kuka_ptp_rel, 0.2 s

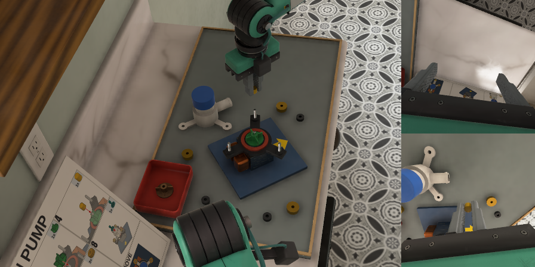R joints 95 62 -99 106 -89 85 95, 558 -352 100, 0 0 -100, -77 -64 0, 13. L joints 91 41 -77 103 -86 103 -117, 573 183 210, 0 0 -100, 0 100 0, 110. Torso joints 691. Base. Camera 496 464 980, 15 -61 -78, -99 -11 -10

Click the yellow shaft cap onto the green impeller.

R: PTP_REL {A1 2.48, A2 -3.01, A3 1.16, A4 1.54, A5 2.24, A6 2.36, A7 3.97}
R: GRIP(0.0)
